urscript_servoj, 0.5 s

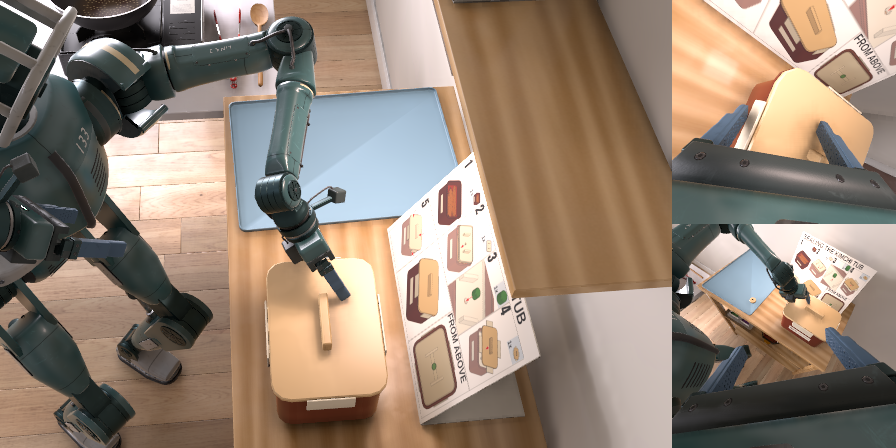R joints 103 47 -39 119 -64 89 -1, 311 -97 448, 32 67 -67, 94 -14 30, 110. L joints 103 47 -106 112 -116 70 127, 531 194 131, 54 4 -84, 70 -58 42, 96. Torso joints 333. Base. Camera 880 -430 1340, -28 49 -82, 84 54 4
servoj([1.8013, 0.8244, -0.6835, 2.0852, -1.1150, 1.5604, -0.0102]) # right
rq_move(0) # right
servoj([1.7947, 0.8131, -1.8571, 1.9550, -2.0330, 1.2265, 2.2228]) # left
rq_move(32) # left
set_torso([0.333])
set_base([0.000, 0.000, 0.0000])

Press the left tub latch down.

servoj([1.8043, 0.8220, -0.6840, 2.0826, -1.1147, 1.5620, -0.0094]) # right
servoj([1.8101, 0.8190, -1.8565, 1.9536, -1.9784, 1.2622, 2.1725]) # left
rq_move(0) # left
set_base([0.000, 0.000, -0.0011])
